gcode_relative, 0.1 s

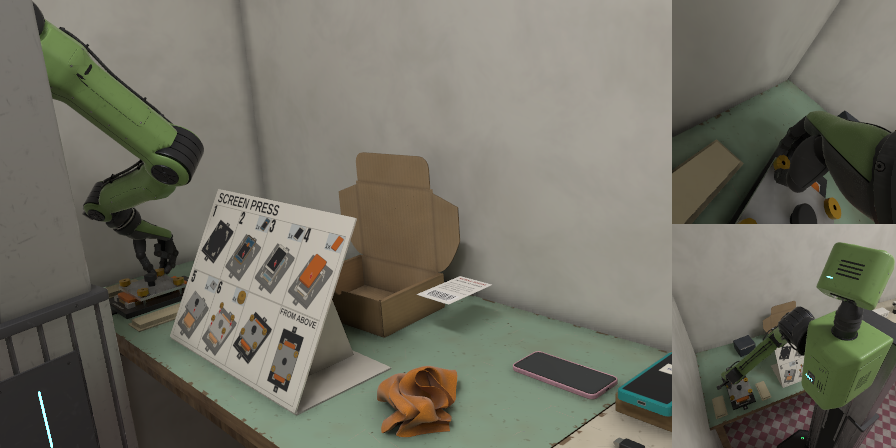R 272 -489 49, 1 -2 -100, 0 -100 2, 15, tips 13 33 123, 24 62 125, 5 63 125, -10 43 55. Base. Camera -1096 345 528, 66 -70 -26, -74 -66 -10

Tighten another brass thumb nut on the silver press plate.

G91 G1 X1.8 Y-0.2 Z0.1 A0.0 B0.0 C0.0 S0.6
M100 (thumb) -2.0 -8.7 4.3
M100 (index) 1.0 4.9 2.3
M100 (middle) 0.0 5.1 2.8
